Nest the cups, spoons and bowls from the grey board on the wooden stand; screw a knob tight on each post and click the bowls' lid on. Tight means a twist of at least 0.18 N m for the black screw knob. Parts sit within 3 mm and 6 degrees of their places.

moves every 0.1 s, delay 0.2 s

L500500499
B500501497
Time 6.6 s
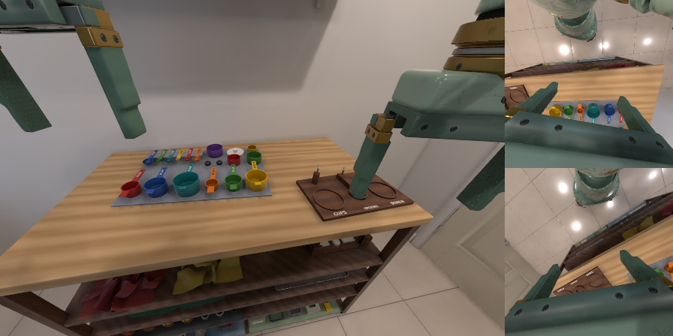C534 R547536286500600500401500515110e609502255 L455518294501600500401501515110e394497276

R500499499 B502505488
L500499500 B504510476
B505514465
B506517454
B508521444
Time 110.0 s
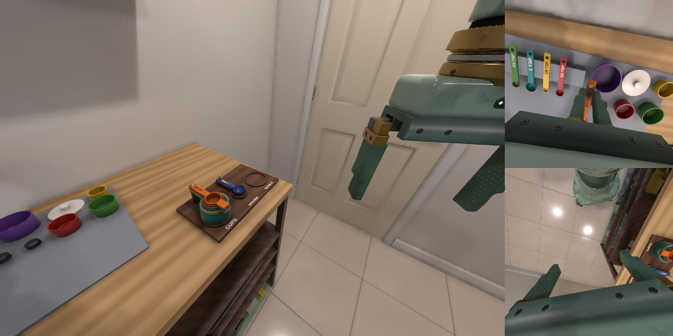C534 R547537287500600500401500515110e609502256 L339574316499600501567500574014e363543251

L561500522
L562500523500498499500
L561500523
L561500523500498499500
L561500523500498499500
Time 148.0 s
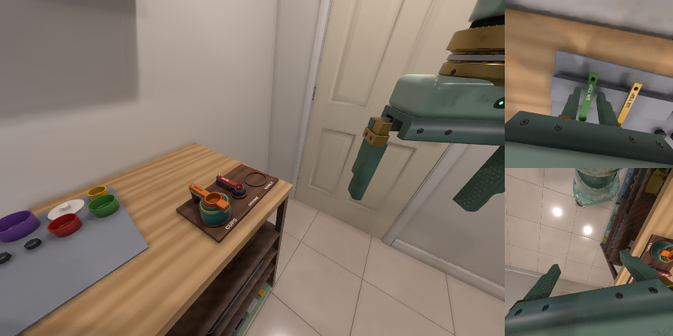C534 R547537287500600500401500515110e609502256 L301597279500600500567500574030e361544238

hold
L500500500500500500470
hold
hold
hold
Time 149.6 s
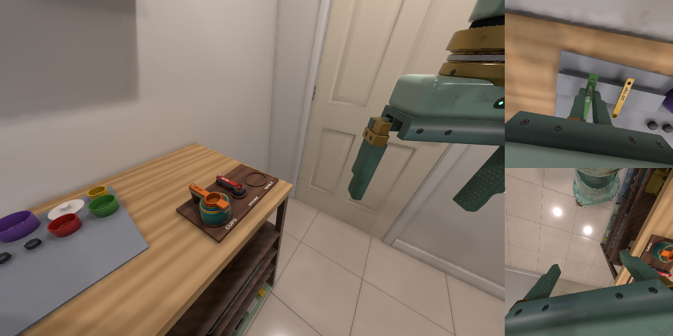C534 R547537287500600500401500515110e609502256 L301589279500600500567500574014e361541239

L511475505
L524467511
L537467517
L548478522
L554491525500499499500
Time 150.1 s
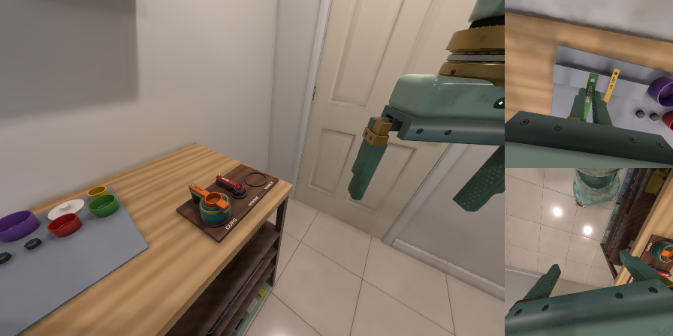C534 R547537287500600500401500515110e609502256 L308578283499600501567500574014e361539236

L557498527
L558500527500499498500
L558501526500498498500
L558500527500498499500
L557500527
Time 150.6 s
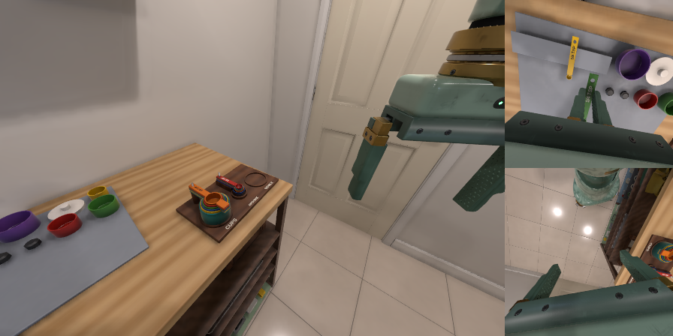C534 R547537287500600500401500515110e609502256 L340575298499600500566500575014e361538231

L558500528500499499500
L558500528500498499500
L557500528
L556500527500499499500
L556500527500499499500
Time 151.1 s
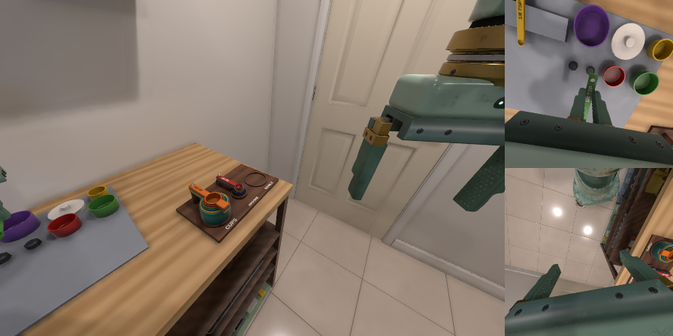C534 R547537287500600500401500515110e609502256 L371574313499600500564500577014e362541244

L556500527500498499500
L556500527e515505547
L557499528500499500500e519502547
L556498528500499500500e522498545
L556500527501498499500e526495544
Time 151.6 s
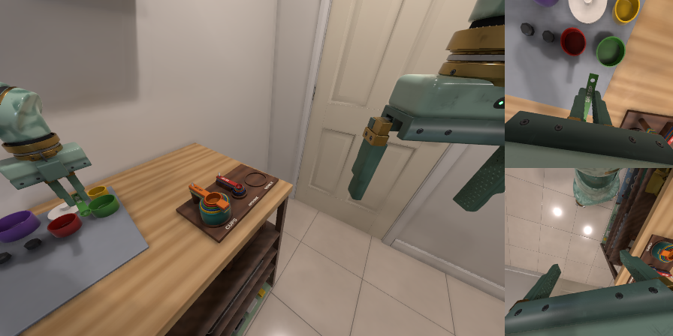C534 R547537287500600500401500515110e609502256 L401574328499600500562501579014e369544268

L556500527501498499500e529494542
L556499527e533494541
L556499528e537492539
L556500528501499500500
L556500528
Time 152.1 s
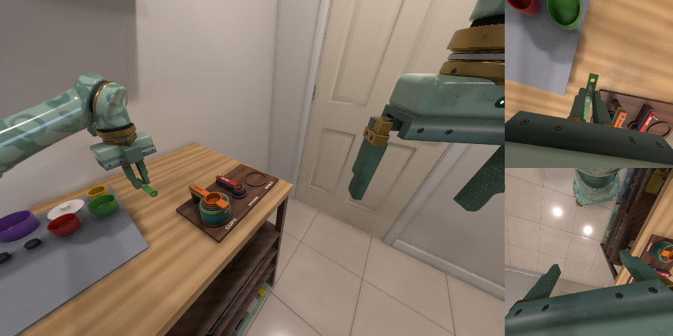C534 R547537287500600500401500515110e609502256 L428574341500600499560501580014e382542287

L556502528501499499500
L556502528e551495528
L556503528e554493524
L554504527
L547512523
